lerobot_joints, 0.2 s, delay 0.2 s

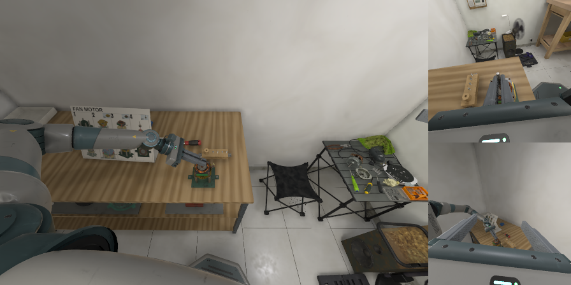R joints 21 39 36 125 -60 88 -4, 442 -311 1435, 35 93 -7, 89 -36 -27, 128. L joints 59 61 -95 106 -57 23 -71, 532 187 996, 20 -78 -59, -97 -25 1, 7. Torso joints 923. Base. Head 16 49. Camera 130 21 1645, 62 17 -76, 27 -96 0
{"right_j1.pos": 21.2, "right_j2.pos": 38.5, "right_j3.pos": 35.9, "right_j4.pos": 125.2, "right_j5.pos": -60.0, "right_j6.pos": 87.6, "right_j7.pos": -3.8, "right_grip.pos": 100, "left_j1.pos": 58.6, "left_j2.pos": 61.3, "left_j3.pos": -95.3, "left_j4.pos": 105.7, "left_j5.pos": -57.0, "left_j6.pos": 22.8, "left_j7.pos": -71.1, "left_grip.pos": 6, "t1.pos": 923.3, "forward.pos": 0.0, "left.pos": 0.0, "turn_left.pos": 0.0, "pan.pos": 15.5, "tilt.pos": 49.4}

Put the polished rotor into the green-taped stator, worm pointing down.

{"right_j1.pos": 21.2, "right_j2.pos": 38.5, "right_j3.pos": 35.9, "right_j4.pos": 125.2, "right_j5.pos": -60.0, "right_j6.pos": 87.6, "right_j7.pos": -3.8, "right_grip.pos": 100, "left_j1.pos": 57.5, "left_j2.pos": 61.0, "left_j3.pos": -94.6, "left_j4.pos": 104.9, "left_j5.pos": -56.3, "left_j6.pos": 22.9, "left_j7.pos": -72.3, "left_grip.pos": 0, "t1.pos": 923.3, "forward.pos": 0.0, "left.pos": 0.0, "turn_left.pos": 0.0, "pan.pos": 15.6, "tilt.pos": 49.4}
